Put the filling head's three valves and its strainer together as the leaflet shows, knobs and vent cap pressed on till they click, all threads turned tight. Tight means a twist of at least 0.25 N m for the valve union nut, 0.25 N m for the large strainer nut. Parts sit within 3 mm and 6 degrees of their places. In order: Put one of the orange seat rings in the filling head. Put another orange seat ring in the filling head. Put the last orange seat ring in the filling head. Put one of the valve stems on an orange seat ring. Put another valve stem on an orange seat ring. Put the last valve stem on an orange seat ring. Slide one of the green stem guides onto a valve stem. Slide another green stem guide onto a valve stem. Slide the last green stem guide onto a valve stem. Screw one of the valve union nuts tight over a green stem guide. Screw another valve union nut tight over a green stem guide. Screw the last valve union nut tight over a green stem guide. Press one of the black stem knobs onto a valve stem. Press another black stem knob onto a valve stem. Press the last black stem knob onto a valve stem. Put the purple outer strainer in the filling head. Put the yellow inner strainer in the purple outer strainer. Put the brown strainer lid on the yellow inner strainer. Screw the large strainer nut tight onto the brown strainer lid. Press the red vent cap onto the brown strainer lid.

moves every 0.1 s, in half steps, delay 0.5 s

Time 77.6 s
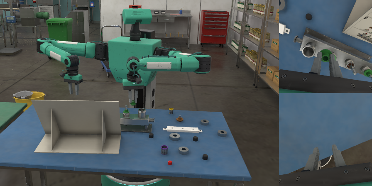C520 R399671698500600500407500536033e336607766 L492657633501600500401501484019e587602641

L470514513
L489506506
L501500502
hold
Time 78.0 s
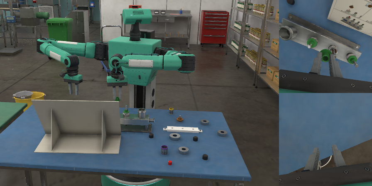C520 R398672698500600500407500536033e336607766 L470657641501600500401501484019e565600636

hold
hold
hold
L506498501
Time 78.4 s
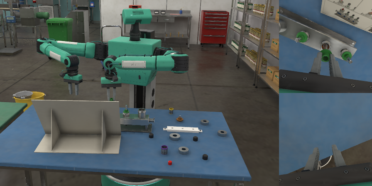C520 R398671698500600500407500536033e336607766 L464659643500600500401500484019e557600635

hold
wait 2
L501516502
L498534501
L500546503
